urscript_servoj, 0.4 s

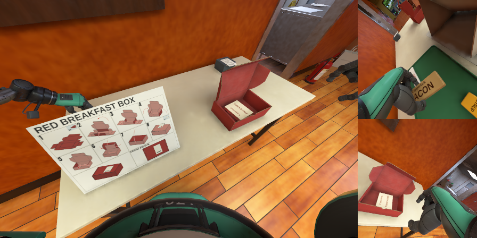R joints -1 46 51 123 68 -88 -8, 397 -466 1131, 31 2 -95, 95 10 31, 32, tips 15 15 125, 15 79 125, 6 44 74, -10 40 66, -22 39 60. L joints 75 73 -90 66 132 -56 -92, 509 471 885, 15 7 -99, -45 89 -1, 26, tips 15 -17 124, 15 -71 125, 6 -43 70, -10 -40 62, -21 -39 56. Torso joints 299. Base. Head 0 48. Camera 108 0 1348, 62 0 -79, 0 -100 0
servoj([-0.0135, 0.7948, 0.8887, 2.1417, 1.1907, -1.5435, -0.1425]) # right
rq_move(170) # right
set_thumb([0.015, 0.015, 0.125]) # right
set_index([0.015, 0.079, 0.125]) # right
set_middle([0.006, 0.044, 0.074]) # right
set_ring([-0.010, 0.040, 0.066]) # right
set_little([-0.022, 0.039, 0.060]) # right
servoj([1.3119, 1.2664, -1.5699, 1.1521, 2.3020, -0.9690, -1.6028]) # left
rq_move(187) # left
set_thumb([0.015, -0.017, 0.124]) # left
set_index([0.015, -0.071, 0.125]) # left
set_middle([0.006, -0.043, 0.070]) # left
set_ring([-0.010, -0.040, 0.062]) # left
set_little([-0.021, -0.039, 0.056]) # left
set_torso([0.299])
set_base([0.000, 0.000, 0.0000])
set_head([0.0010, 0.8361])

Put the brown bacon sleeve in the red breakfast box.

rq_move(171) # right
set_thumb([0.015, 0.014, 0.125]) # right
set_middle([0.007, 0.044, 0.074]) # right
set_little([-0.021, 0.039, 0.060]) # right
servoj([1.4796, 1.3371, -1.4668, 1.2414, 2.1523, -1.1701, -1.3991]) # left
rq_move(226) # left
set_thumb([0.015, -0.028, 0.123]) # left
set_index([0.017, -0.060, 0.123]) # left
set_middle([0.006, -0.043, 0.066]) # left
set_ring([-0.010, -0.040, 0.058]) # left
set_little([-0.021, -0.040, 0.053]) # left
set_base([0.000, 0.000, 0.0001])
